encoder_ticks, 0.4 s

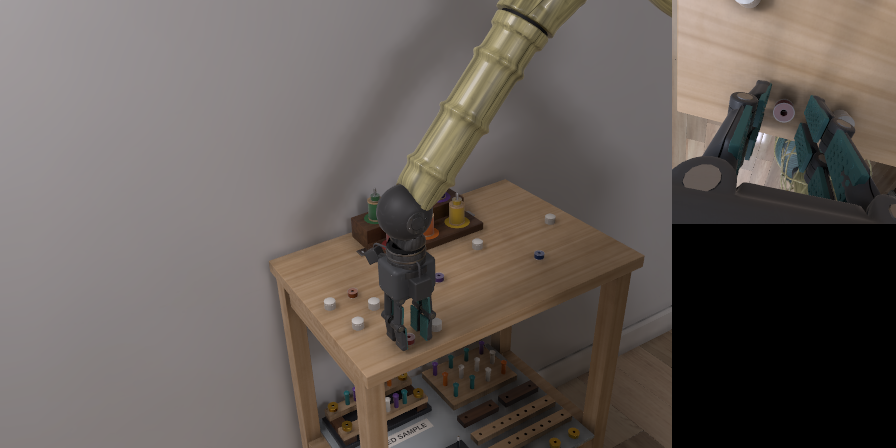R joints 125 -16 42 97 -42 -39 86, 607 250 28, 0 0 -100, -23 -97 0, 36. Torso joints 622. Base. Camera -37 897 776, 68 -54 -50, -66 -75 -8
3473,1867,2526,3147,1566,1599,3028,36,622,0,0,2048

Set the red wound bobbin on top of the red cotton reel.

3455,1876,2536,3145,1531,1592,3052,36,623,0,0,2048
